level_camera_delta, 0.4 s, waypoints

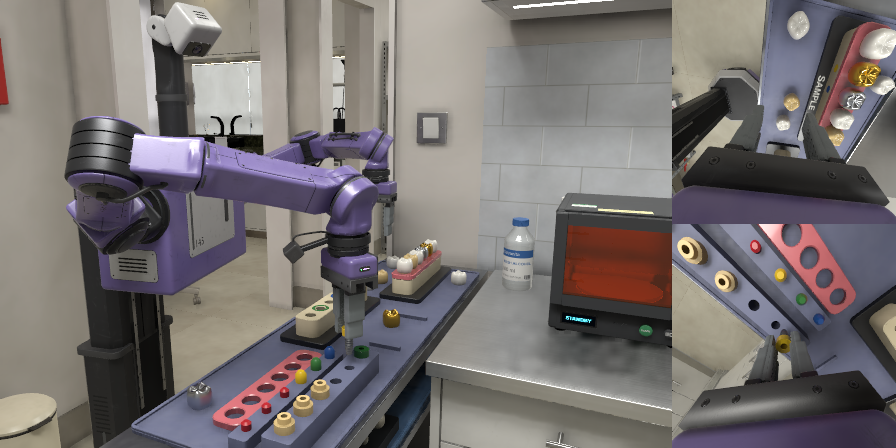R 17 342 823, 0 100 0, -49 0 87, 21. L 98 306 1368, 0 100 0, 89 0 -45, 55. Base. Camera 445, 0 21 98, 100 1 0

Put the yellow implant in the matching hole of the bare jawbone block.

R500485605500444500479 L500501501 B500500500
